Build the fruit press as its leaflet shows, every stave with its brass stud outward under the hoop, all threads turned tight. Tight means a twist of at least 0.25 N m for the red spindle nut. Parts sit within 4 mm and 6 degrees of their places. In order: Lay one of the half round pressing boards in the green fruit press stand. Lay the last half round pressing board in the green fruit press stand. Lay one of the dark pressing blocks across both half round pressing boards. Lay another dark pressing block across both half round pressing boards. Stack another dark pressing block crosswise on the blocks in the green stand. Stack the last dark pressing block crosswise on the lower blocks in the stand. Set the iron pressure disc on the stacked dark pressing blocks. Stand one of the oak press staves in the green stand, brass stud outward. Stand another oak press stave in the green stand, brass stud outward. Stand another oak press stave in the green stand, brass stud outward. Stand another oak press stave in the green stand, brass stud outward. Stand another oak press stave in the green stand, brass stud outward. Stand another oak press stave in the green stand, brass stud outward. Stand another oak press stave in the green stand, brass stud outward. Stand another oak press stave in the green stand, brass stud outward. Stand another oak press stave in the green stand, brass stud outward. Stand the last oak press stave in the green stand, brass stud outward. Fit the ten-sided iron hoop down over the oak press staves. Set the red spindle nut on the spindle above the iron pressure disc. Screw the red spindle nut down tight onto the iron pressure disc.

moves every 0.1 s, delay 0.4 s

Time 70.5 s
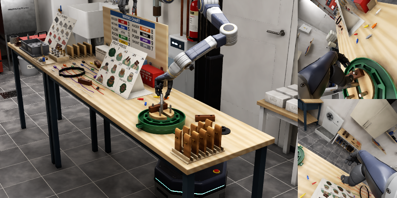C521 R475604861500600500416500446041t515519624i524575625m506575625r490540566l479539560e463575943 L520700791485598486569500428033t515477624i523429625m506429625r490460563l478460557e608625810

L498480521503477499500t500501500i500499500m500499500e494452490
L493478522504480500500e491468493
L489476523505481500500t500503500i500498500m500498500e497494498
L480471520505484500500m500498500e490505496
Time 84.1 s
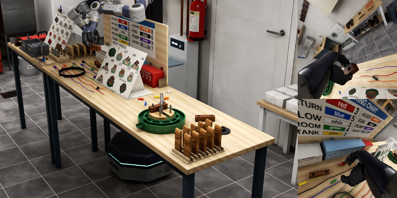C521 R404688999504599516598500480041t515519624i524575625m506575625r490540566l479539560e382638999 L412665910517598488558500581020t514470624i524435625m506435625r490457556l478458551e486614896

R505541511501488500500
R502531506500494501500
R501520502
R501510501500500500500
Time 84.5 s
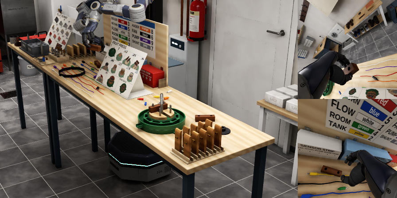C521 R408707999495598519597500524041t515519624i524575625m506575625r490540566l479539560e381640999 L412665910517598488558500581020t514470624i524435625m506435625r490457556l478458551e486613896

hold
hold
hold
hold
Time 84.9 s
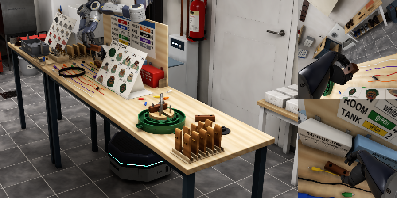C521 R409721999492598519593500536041t515519624i524575625m506575625r490540566l479539560e383644999 L412665910517598488558500581020t514470624i524435625m506435625r490457556l478458551e486613896

hold
R501499500
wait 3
R501505500
R501511500
R502515501
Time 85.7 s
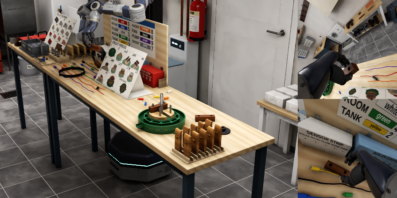C521 R409722999493598520594500535041t515519624i524575625m506575625r490540566l479539560e384645999 L412665910517598488558500581020t514470624i524435625m506435625r490457556l478458551e486613896

R501516501
R501514501
R501511500
hold
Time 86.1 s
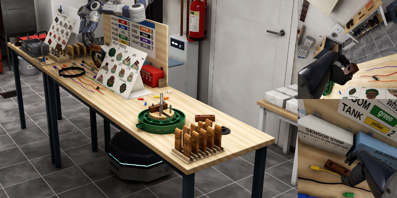C521 R409725999493598520593500535041t515519624i524575625m506575625r490540566l479539560e384646999 L412665910517598488558500581020t514470624i524435625m506435625r490457556l478458551e486613896

R501501501
Rt500505500i500496500m500496500
Rt500512500i500488500m500488500
Rt500512500i500488500m500488500
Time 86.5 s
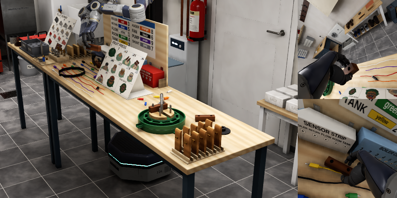C521 R409731999493598520594500535041t515519624i524575625m506575625r490540566l479539560e386648999 L412665910517598488558500581020t514470624i524435625m506435625r490457556l478458551e486613896

Rt500505500i500497500m500495500
Rt501507498i499497499m500498499r500500499l500500499
Rt501517495i498492497m500494497r500500497l500500497
Rt502524491i498487496m500489495l501500497
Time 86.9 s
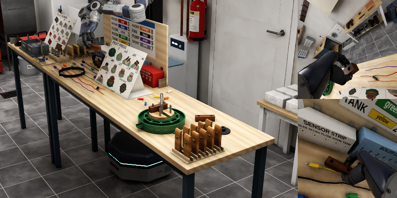C521 R409731999493598519594500535026t515526624i524567626m506567625r490540566l479539560e386648999 L412665910517598488558500581020t514470624i524435625m506435625r490457556l478458551e486613896

Rr500500497
Rt502524492i498486496m499488495r500500497l501501498
Rl501501498
Rr500500497l500500498
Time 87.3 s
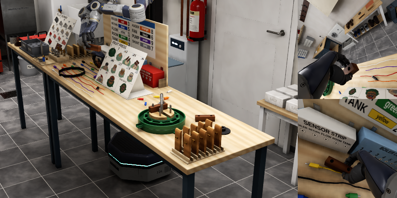C521 R409731999493598520594500535021t515529624i524565625m506566625r490540564l478539558e386648999 L412665910517598488558500581020t514470624i524435625m506435625r490457556l478458551e486613896

Rl500500498
Rr500501497l500500498
hold
Rr500501498l500501498
R500498501
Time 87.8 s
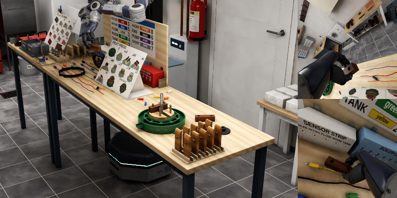C521 R409731999493598520594500535020t515530624i523565625m506565625r490540560l479540554e386648999 L412665910517598488558500581020t514470624i524435625m506435625r490457556l478458551e486613896

R499491500500501500500
R496484498500503500500r499501499l500501499
R484479493500511500500
R470477488500520500500e493490507
R462478484500526500500e493490505
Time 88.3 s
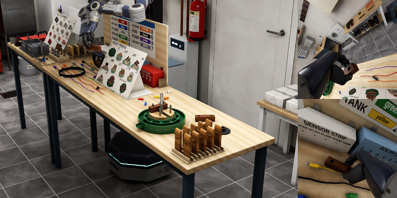C521 R409731999493598520593500535020t515530624i523565625m506565625r490541557l478541552e386648999 L412665910517598488558500581020t514470624i524435625m506435625r490457556l478458551e486613896

R459479482500529500500e495492503
R458480482500529500500e496493501
R458481482500529501500e495493498
R458481482500529501500e494492497
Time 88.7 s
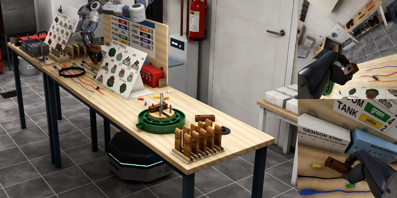C521 R402722999496598521598500519020t515530624i523565625m506565625r490542556l478542551e384645999 L412665910517598488558500581020t514470624i524435625m506435625r490457556l478458551e486614896

R458480482499529500500e493492496
R458480482499529500500e493492495
R458481483500529501500e493492494
R462482484500527501500e493492494
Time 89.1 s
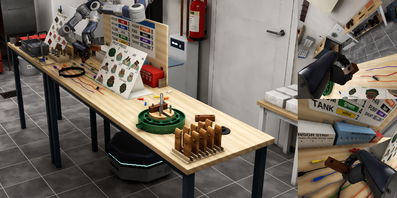C521 R383714999506598520597500474020t515530624i523565625m506565625r490542556l478542551e382641999 L412665910517598488558500581020t514470624i524435625m506435625r490457556l478458551e486613896

R467483486500524501500e493492494
R476488490500517501500
R485492494500511501500
R493496497 Lt503477491i498514495
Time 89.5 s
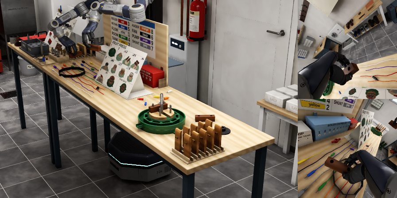C521 R364705999514598516576500435020t515530624i523565625m506565625r490542556l478542551e379638999 L412665910517598488558500581020t514470624i524435625m506435625r490457556l478458551e486613896

R499498500499501500500
hold
hold
hold
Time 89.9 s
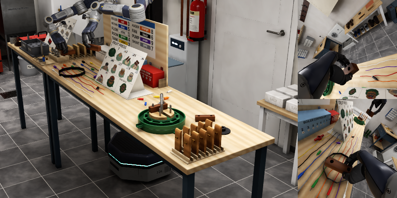C521 R352700999517598512555500416020t515530624i523565625m506565625r490542556l478542551e377635999 L412665910517598488558500581020t514470624i524435625m506435625r490457556l478458551e486613896

hold
hold
R502500501
hold
hold
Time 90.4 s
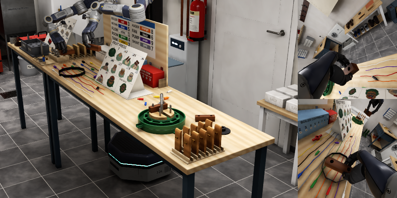C521 R352699999518598511554499416020t515530624i523565625m506565625r490542556l478542551e377635999 L412665910517598488558500581020t515471624i523436625m506436625r490457556l478458551e486613896

hold
B500501500
B500504500
B500508500
B500513500
B500518500
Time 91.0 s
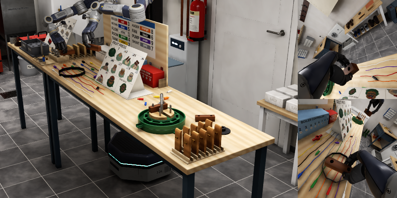C521 R352700999518598511554499416020t515530624i523565625m506565625r490542556l478542551e377636999 L412665910517598488558500581020t515471624i523436625m506436625r490457556l478458551e486613896

B500522500
B500526500
B500530500
B500534500
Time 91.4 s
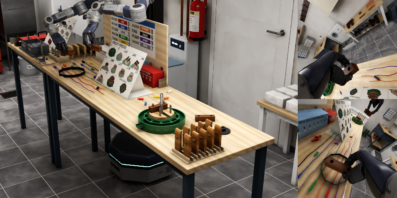C521 R354700999518598510554499416020t515530624i523565625m506565625r490542556l478542551e379636999 L414664907517598488558500581020t515471624i523436625m506436625r490457556l478458551e488613893

B500538500
B500542500
B500545500
B501548500
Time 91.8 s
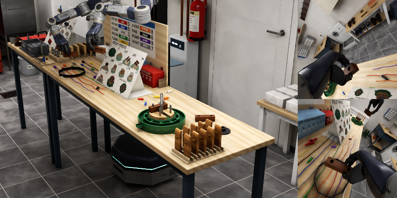C521 R361700989518598510554499416020t515530624i523565625m506565625r490542556l478542551e385636999 L421665896517598488558500581020t515471624i523436625m506436625r490457556l478458551e494613884

B501551500
B500554500
B500557500
B500560500
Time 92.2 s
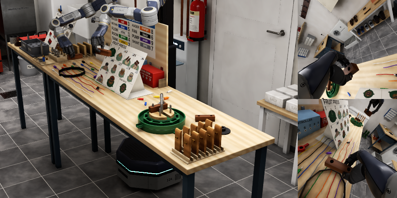C521 R371700973518598511554499416020t515530624i523565625m506565625r490542556l478542551e395636999 L431665880517598488558500581020t515471624i523436625m506436625r490457556l478458551e504613868

B500562500
B500564501
B500566501
B500567500
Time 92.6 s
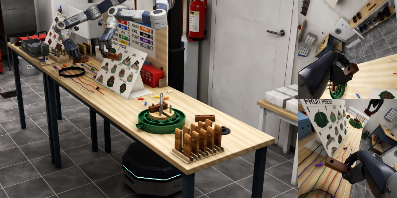C521 R384700952518598510554499416020t515530624i523565625m506565625r490542556l478542551e408636999 L444665860517598488558500581020t515471624i523436625m506436625r490457556l478458551e517613848

B500568500
B500569500
B500569500
B501570500
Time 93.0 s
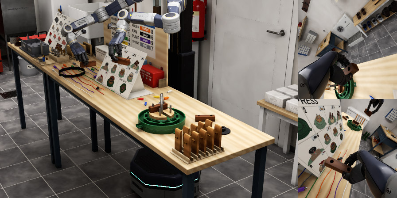C521 R400700927518598511554499416020t515530624i523565625m506565625r490542556l478542551e423636999 L460665835517598488558500581020t515471624i523436625m506436625r490457556l478458551e533613824

B501570500
B500570500
Lt502476492i498513496m500512495 B500569500
B500568500
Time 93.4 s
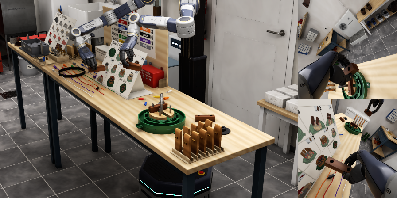C521 R417700901518598511554499416020t515530624i523565625m506565625r490542556l478542551e440636974 L477665809517598488558500581020t515471624i523436625m506436625r490457556l478458551e549613798

B500567500
Rt503524491i499487496m500489496r500501499 B500566500
R501499501 B500565500
B500563500
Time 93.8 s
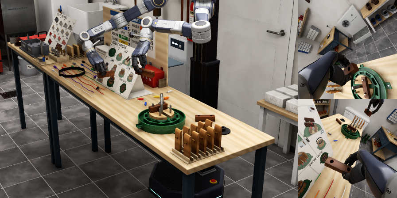C521 R434700875518598511554499416020t515530624i523565625m506565625r490542556l478542551e456636948 L493665783517598488558500581020t514471624i523436625m506436625r490457556l478458551e566613772

B500560500
B500558500
B501556500
B501552500
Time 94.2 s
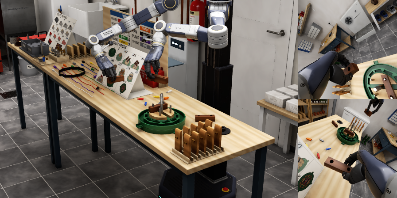C521 R450700850518598511554499416020t515530624i524565625m506565625r490543556l478542551e472636923 L509665758517598488558500581020t514471624i523436625m507436625r490457556l478458551e582613747

B500549500
B500546500
B500543500
B500539501
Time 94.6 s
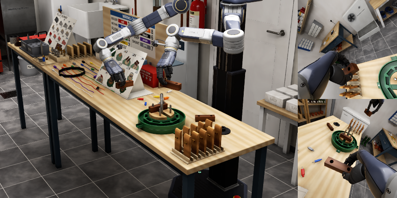C521 R463699828517598511554500416020t515530624i524565625m506565625r490543556l478542551e486636901 L523665736517598488558500581020t514471624i523436625m507436625r490457556l478458551e596613725

B500535500
B500531500
B500528500
B500523500
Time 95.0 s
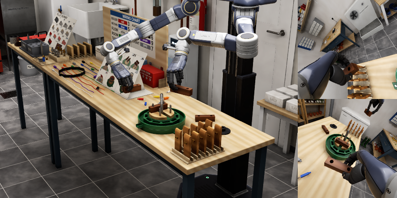C521 R474700811518598511554500416020t515530624i524565625m506565625r490543556l478542551e498636883 L534665719517598489558500581020t514471624i523436625m507436625r490457556l478458551e607613708

B500519500
B500515500
B500510500
B500505500
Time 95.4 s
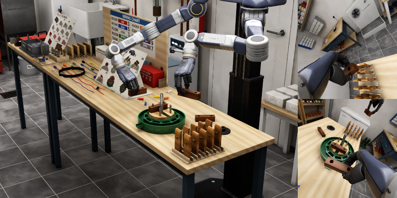C521 R482700800518598511554500416020t515530624i524565625m506565625r490543556l478542551e505636871 L542665708517598489558500581020t514471624i523436625m507436625r490457556l478458551e615613696

hold
hold
hold
hold
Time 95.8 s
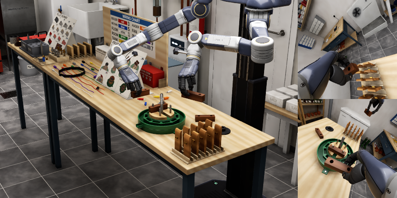C521 R485699795517598511554500416020t515530624i524565625m506565625r490543556l478542551e509636866 L545665703517598489558500581020t514471624i523436625m507436625r490457556l478458551e619613690

hold
R504491497t504524492
R508483494
R515475489
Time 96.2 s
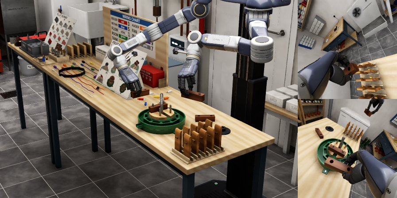C521 R484700796518598511554499416020t515530624i524565625m506565625r490543556l478542551e509636865 L544665704517598488558500581020t514471624i523436625m507436625r490457556l478458551e619613690

R522470483
R527466477e495491499
R530466474e493489495
R531467473
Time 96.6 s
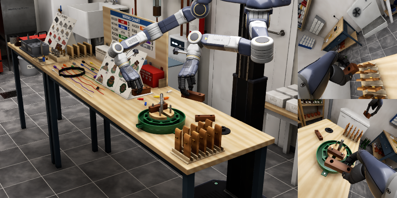C521 R487695793517598511554500416020t515530624i524565625m506565625r490543556l478542551e509635866 L545665703517598488558500581020t514471624i523436625m507436625r490457556l478458551e619613690

R531467473500501500500
R533471471
R534479471e493492480
R531501475500500499500e497499481
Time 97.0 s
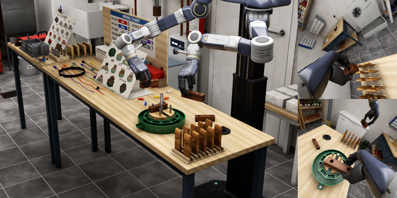C521 R498680783517598511554500416020t515530624i524565625m506565625r490543556l478542551e507632866 L545665703517598488558500581020t514471624i523436625m507436625r490457556l478458551e619613690

R524525480
R514541489
R505548498
R500547502e510519497
